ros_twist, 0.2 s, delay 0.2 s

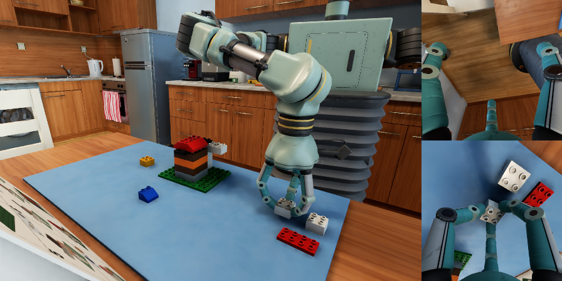R 513 -91 788, 0 0 -100, 95 -32 0, 27, tips 0 -19 144, 21 9 146, -20 10 146. L 496 302 1010, 0 0 -100, 0 -100 0, 142, tips 0 82 147, 71 -41 147, -71 -41 147. Base. Camera 945 -98 1050, -90 -32 -31, -34 94 0

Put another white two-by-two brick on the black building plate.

right_twist: {linear: {x: -0.091, y: -0.133, z: 0.091}, angular: {x: -0.03, y: -0.05, z: 0.09}}
right_gripper: {position: 0.012}
right_thumb: {thumb_x: 0.000, thumb_y: 0.000, thumb_z: 0.000}
right_index: {index_x: 0.000, index_y: 0.000, index_z: 0.000}
right_middle: {middle_x: 0.000, middle_y: 0.000, middle_z: 0.000}
left_twist: {linear: {x: 0.000, y: 0.000, z: 0.000}, angular: {x: 0.00, y: 0.00, z: 0.00}}
left_gripper: {position: 0.142}
left_thumb: {thumb_x: 0.000, thumb_y: 0.000, thumb_z: 0.000}
left_index: {index_x: 0.000, index_y: 0.000, index_z: 0.000}
left_middle: {middle_x: 0.000, middle_y: 0.000, middle_z: 0.000}
cmd_vel: {linear: {x: 0.000, y: 0.000}, angular: {z: 0.00}}
